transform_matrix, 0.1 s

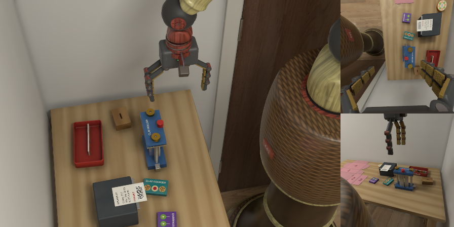R 424 -155 290, 0 1 -100, 99 -14 0, 132. Camera 749 713 1359, -21 -59 -78, -95 32 0
matrix: 0.143 0.990 -0.002 0.424 0.990 -0.143 0.006 -0.155 0.006 -0.003 -1.000 0.290; gripper: 0.132

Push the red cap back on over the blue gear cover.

done
